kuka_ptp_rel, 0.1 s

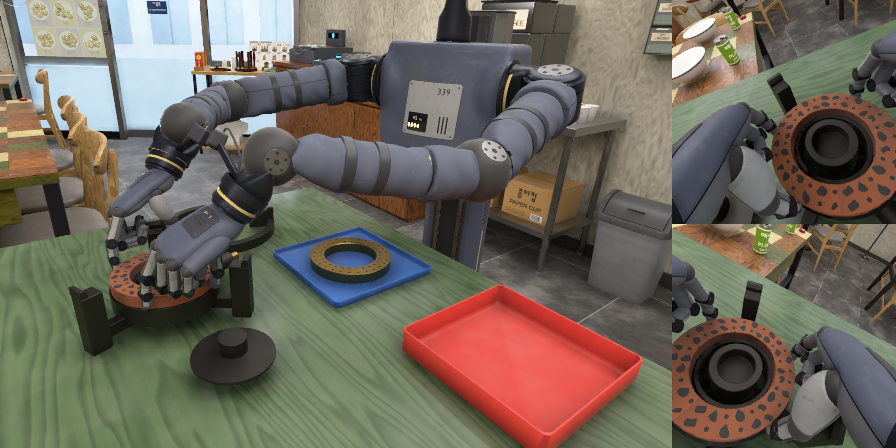R joints 80 35 -80 76 56 -58 67, 716 -161 864, 8 29 -95, 97 -22 2, 50, tips 6 2 123, 12 92 124, 6 44 74, -10 41 66, -22 39 59. L joints 74 1 -59 46 52 -59 34, 738 -49 865, -4 -29 -96, -98 18 -1, 52, tips 5 -2 123, 11 -95 124, 6 -44 74, -10 -40 66, -21 -39 60. Torso joints 584. Camera 1037 435 1194, -74 -55 -40, -61 80 2

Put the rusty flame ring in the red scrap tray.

R: PTP_REL {A1 0.05, A2 -0.13, A3 0.02, A4 -0.08, A5 -0.01, A6 -0.07, A7 0.03}
R: GRIP(36.8)
R: SET_index({index_x 0.1, index_y -1.0, index_z 0.3})
L: PTP_REL {A1 0.05, A2 -0.12, A3 0.00, A4 -0.13, A5 -0.02, A6 0.02, A7 0.01}
L: GRIP(37.9)
L: SET_thumb({thumb_x 0.2, thumb_y -3.0, thumb_z -0.3})
L: SET_index({index_x 0.0, index_y 3.1, index_z -0.2})
L: SET_middle({middle_x 0.0, middle_y 0.1, middle_z -2.4})
L: SET_ring({ring_x 0.3, ring_y 0.1, ring_z -1.9})
L: SET_little({little_x 0.5, little_y 0.0, little_z -1.1})
